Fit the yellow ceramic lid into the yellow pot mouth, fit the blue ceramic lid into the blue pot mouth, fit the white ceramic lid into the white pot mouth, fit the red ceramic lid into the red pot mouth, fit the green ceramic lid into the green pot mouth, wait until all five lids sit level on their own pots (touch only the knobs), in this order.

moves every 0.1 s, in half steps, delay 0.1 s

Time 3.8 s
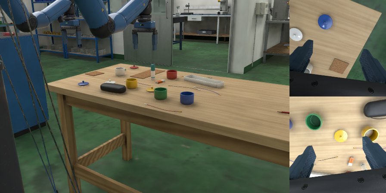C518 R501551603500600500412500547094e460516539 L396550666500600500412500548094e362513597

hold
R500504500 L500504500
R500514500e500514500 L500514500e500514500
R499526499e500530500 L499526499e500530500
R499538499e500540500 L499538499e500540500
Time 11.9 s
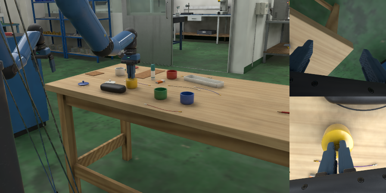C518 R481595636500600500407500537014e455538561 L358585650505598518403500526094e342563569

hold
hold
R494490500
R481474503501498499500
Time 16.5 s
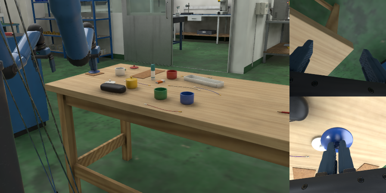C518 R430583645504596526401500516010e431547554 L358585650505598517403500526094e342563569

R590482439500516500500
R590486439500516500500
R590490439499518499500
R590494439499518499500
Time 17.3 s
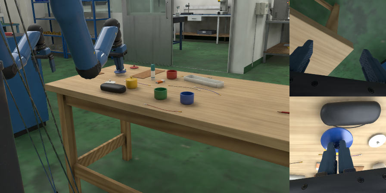C518 R473578617511597524410500543010e445557535 L358585650505598517403500526094e342563569

R590500439499518499500
R590502439499518499500
R590502439500518500500
R588502439500518500500
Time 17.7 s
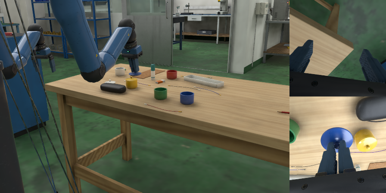C518 R490579606514597522416500553010e449558530 L358585650505598517403500526094e342563569

R588502439499518499500
R589504440499518499500
R589504440499516499500
R589504440500514500500
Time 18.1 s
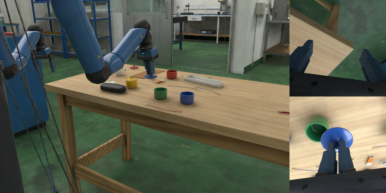C518 R513580591517597519424500565010e456559525 L358585650505598517403500526094e342563569

R590504439500514500500
R590506439499514499500
R588506439499514499500
R585504441501512499500
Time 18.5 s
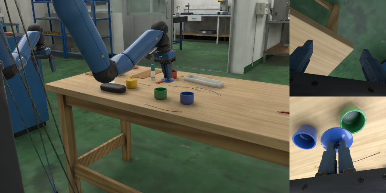C518 R533581577518597518432500573010e464557523 L358585650505598517403500526094e342563569

R580504445501508499500
R564502455499506499500
R547502468499506499500
R525500483
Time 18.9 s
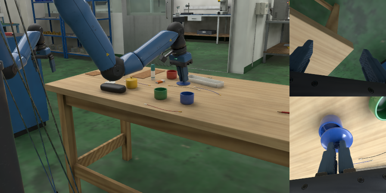C518 R547582568520597517436500577010e471554521 L358585650505598518403500526094e342563569

hold
hold
R499498501
hold
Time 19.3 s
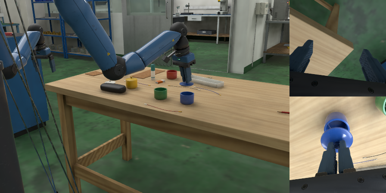C518 R548582567520597517436500577010e471554521 L358585650505598517403500526094e342563569

hold
R503516503
R507532507
R505536506
R503532503
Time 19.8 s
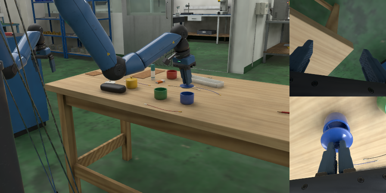C518 R549587568520597517436500577010e471554521 L358585650505598517403500526094e342563569

R500528500
R499524499
R500516500
R500510500
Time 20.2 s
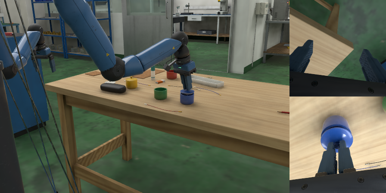C518 R549592568520597517436500577010e470555520 L358585650505598517403500526094e342563569

hold
R499502499
hold
hold
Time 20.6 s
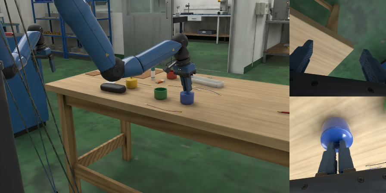C518 R549594568520597517436500577010e470555520 L358585650505598517403500526094e342563569

R500500500500500500520
R500496500500500500540 L503500500501500501460
R500476500500500500540 L524500502501502501460
R500452500500500500540 L551500505500504500460
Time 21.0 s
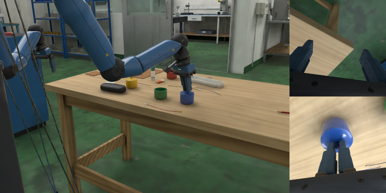C518 R549591568520597517436500577012e470555520 L360585650504598518404500526086e343563570

R499432499500500500540 L575500508501508499460
R496424496499500501540 L592500511501510499460
R490436493499500501540 L600500511501512499473
R488458490500500500540 L600500511503514497500
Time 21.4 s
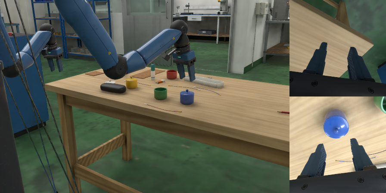C518 R548578568520597517436500577050e473553522 L377585652506598518405500532035e347562573

R490480493500500500540 L599502510503516497500
R496494496500500500533 L601502510503518497500
L601504510503518497500
R500500500 L600506511503518497500
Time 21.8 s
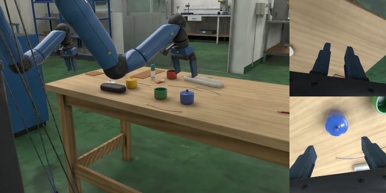C518 R547574566520597517436500577094e473553521 L402586655510598519411500545030e357558580

L600506511503518497500
L601506510503518497500
L601510510503516497500
L600512511503514497500
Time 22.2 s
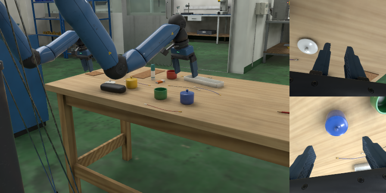C518 R547574566520597517436500577094e473553522 L421588657513597520416500555030e365554585

L594514511501514499500
L587516509501512499500
L569516507503508497500
L549514506
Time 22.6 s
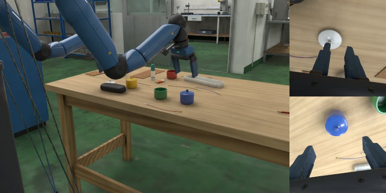C518 R547574566520597517436500577094e473553522 L443592660515597520422499563030e379545591

L525508504500502497500
hold
hold
hold
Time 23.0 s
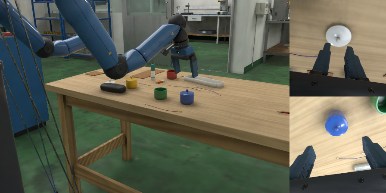C518 R547574566520597517436500577094e473553522 L446593660516597520423500564030e380544592

hold
L505514506
L509530513
L509540513
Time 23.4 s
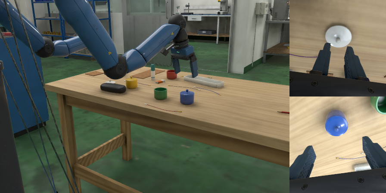C518 R547574566520597517436500577094e473553522 L447596661516597519423500564030e381542593

L505540509
L503532503
L500522500501500499470
L499510499
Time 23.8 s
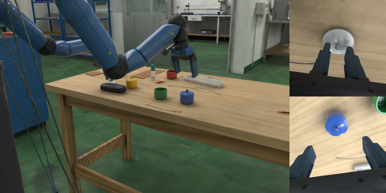C518 R547574566520597517436500577094e473553522 L448604663516597520423500564030e382541594

L499504499
hold
hold
hold
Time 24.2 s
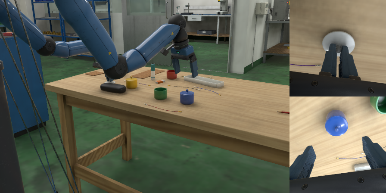C518 R547574566520597517436500577094e473553522 L448604663517597520423500564011e382542594

hold
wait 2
L500480500
L500456500
L499436499
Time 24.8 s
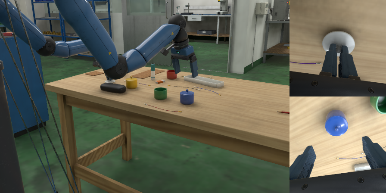C518 R547574566520597517436500577094e473553522 L448601663517596520423500564010e382542594

L497426497
L495424494
L493430493
L491448487
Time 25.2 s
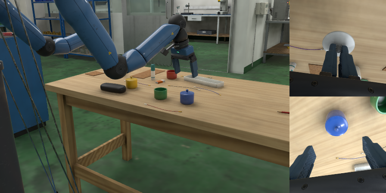C518 R547574566520597517436500577094e473553522 L447584661517596520423500564010e382542594

L489464485
L492484491
L497494497
hold
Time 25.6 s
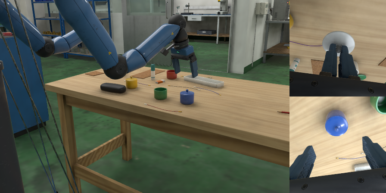C518 R547574566520597517436500577094e473553522 L445579659517597520423500564010e381543593

L500500500
hold
B501502495
B502506487
B504510477
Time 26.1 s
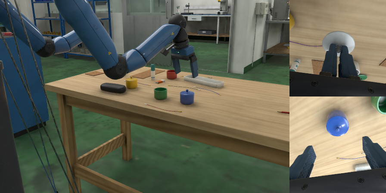C518 R547574564520597516438500578094e472553521 L448579659517597520424500565010e382543594

B505514468
B507517460
B509521452
B510524444
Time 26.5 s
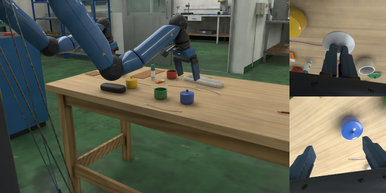C518 R548574549522597514447500585094e468553516 L460579656519597518432500574010e387543599

B511526437
B513528432
B514531428
B514532424
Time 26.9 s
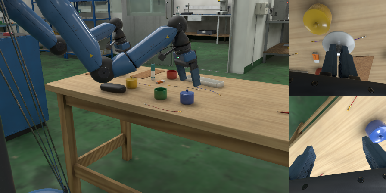C518 R545574525525597509466500594094e460553508 L481579647522597513449500586010e398543606

B515533422
B515534420
B515534420
B515533421
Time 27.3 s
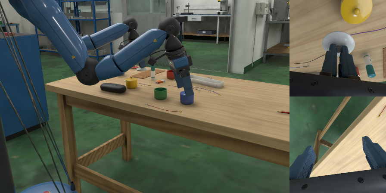C518 R534574497526597503490500599094e448553501 L502579631525597507471500596010e412543611

B515532423
B514531426
B513529431
B512527436
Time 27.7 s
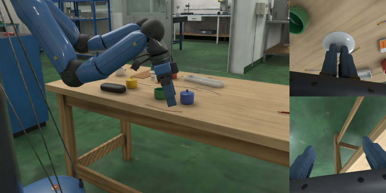C518 R521574476526597497510500600094e439553498 L517579614526597502491500600010e422543613

B510524442
B509521450
B507518457
B506515465
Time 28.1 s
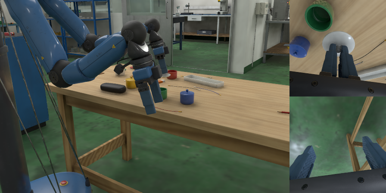C518 R507574462525597493526500596094e429553497 L526579598526597498508500600010e434543613

B504511474
B503507484
hold
hold
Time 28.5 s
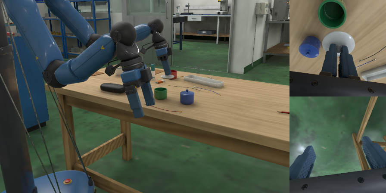C518 R501574456525597491533500594094e425553496 L529579591526597496515500599010e439543612

hold
hold
hold
hold
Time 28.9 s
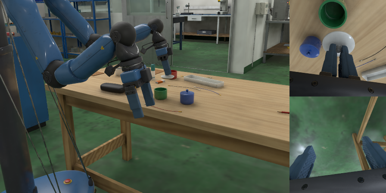C518 R501574456525597491533500594094e425553496 L529579591526597496515500599010e439543612

L486500523500498500500
L471498549500494500500
L459500570500492500500
L450500584500490500500
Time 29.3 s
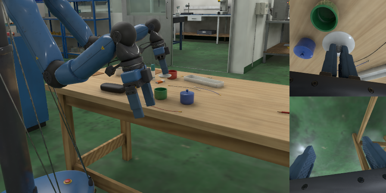C518 R501574456525597491533500594094e425553497 L523579600526596497511500599010e433548616

L447500588500488500500
L447500590500484502500
L447500590502482502500
L447502592502482502500
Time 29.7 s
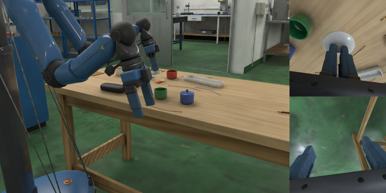C518 R501574456525597491533500594094e425553497 L511579620526596500500500600010e423555624

L447502592500482500500
L445500593500482500500
L445500591500480502500
L445502591500480502500
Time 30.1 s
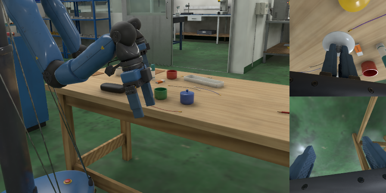C518 R501574456525597491533500594094e425553496 L501579638526596503488501599010e415558629

L447502592502480500500
L447502592502480500500
L445502591500480502500
L445500591500480502500
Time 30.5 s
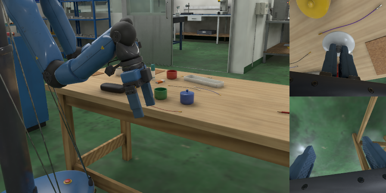C518 R501574456525597491533500594094e425553496 L487580660525597507471501596010e406561634

L445502593502480500500
L447502592502480500500
L447502590500480500500
L447502590500482502500
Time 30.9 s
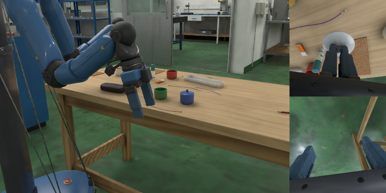C518 R501574456525597491533500594094e425553496 L477580678524596510459501591010e402562637

L447504590502484502500
L447504590502486500500
L449504588500486500500
L450502584500488502500
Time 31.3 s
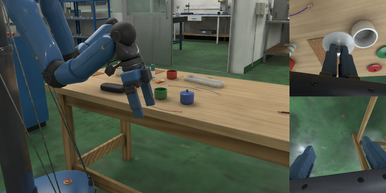C518 R501574456525597491533500594094e425553496 L465581697523597513448501586010e399562642

L461502567502492502500
L473502548502494500500
L486502523
L495498507
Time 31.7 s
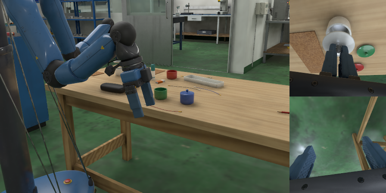C518 R501574456525597491533500594094e425553497 L457582711522597515443500582010e398561647

hold
hold
L500500500
hold
L504508499
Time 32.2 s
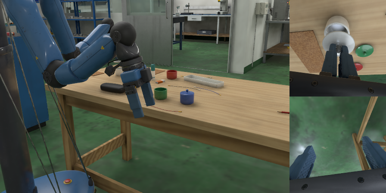C518 R501574456525597491533500594094e425553496 L457582711521597515443500582010e398561647

L510524500
L513534502
L508536500
L504532499
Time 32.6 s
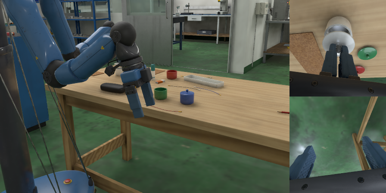C518 R501574456525597491533500594094e425553497 L459589711521597515443500582010e398561646

L502526500
L500518500
L500514500
L500508500
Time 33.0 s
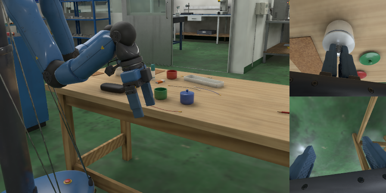C518 R501574456525597491533500594094e425553497 L459593711521597515443500582010e397562645

hold
hold
L500502500500500500520
hold
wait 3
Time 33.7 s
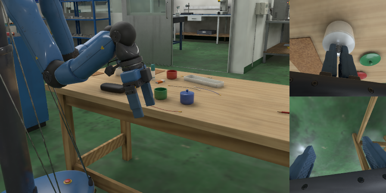C518 R501574456525597491533500594094e425553497 L459594711522596515443500582010e397562645

hold
L498498500
hold
L501488506
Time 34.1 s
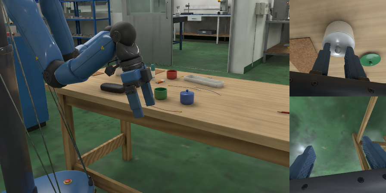C518 R501574456525597491533500594094e425553497 L459594711522597515443500582030e397562645

L507472515
L516468538502498498500
L526478568503498495500
L534488587503498495500
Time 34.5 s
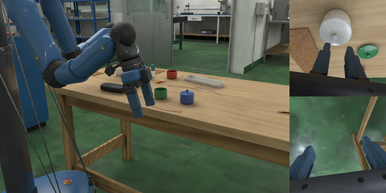C518 R501574456525597491533500594094e425553496 L461589717523596516443500582030e400560649

L538494594503496495500
L538498594505494495500
L536502595505494493500
L535508593505496493500
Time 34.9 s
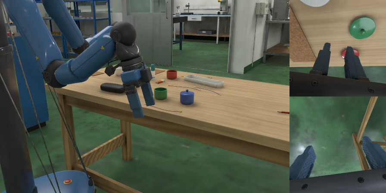C518 R501574456525597491533500594094e425553497 L470588740526595519440500580030e410551666

L534512589505496495500
L529516574505496495500
L521518555
L511516534504500497500
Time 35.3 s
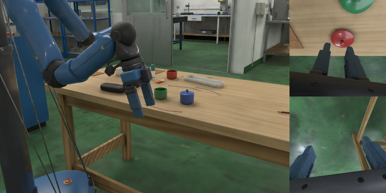C518 R501574456525597491533500594094e425553496 L477592757529593522438501578030e415541678

hold
hold
hold
hold
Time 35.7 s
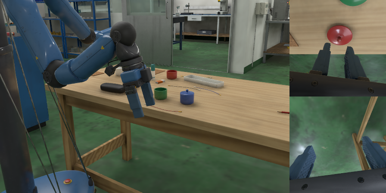C518 R501574456525597491533500594094e425553497 L477593758529593523438500579030e416540678

hold
L511514512
L521526522
L518536519
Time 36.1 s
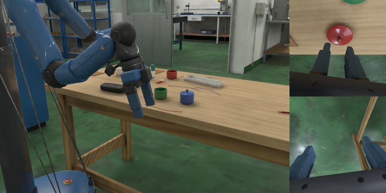C518 R501574456525597491533500594094e425553497 L479595760529593523438500579030e416539680

L510542510
L505536505
L500522502500500500470
L498512498
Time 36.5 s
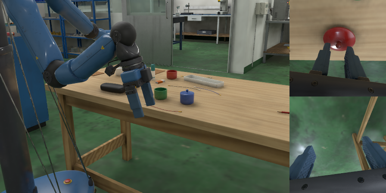C518 R501574456525597491533500594094e425553497 L481603762529593523438500579030e420533684

L500504500
hold
hold
hold
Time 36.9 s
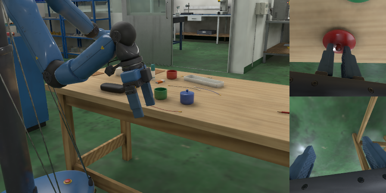C518 R501574456525597491533500594094e425553497 L481604762529593523438500579011e420532684

hold
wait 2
L501474496
L506450491500502500500
L519436474502506500500
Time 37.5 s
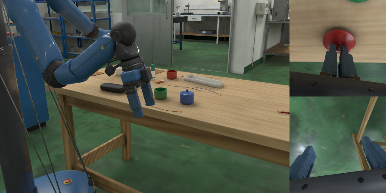C518 R501574456525597491533500594094e425553497 L481600762529593523438500579010e419534683

L532432455500508500500
L544440438500510500500
L553454430500510500500
L558468423498512500500
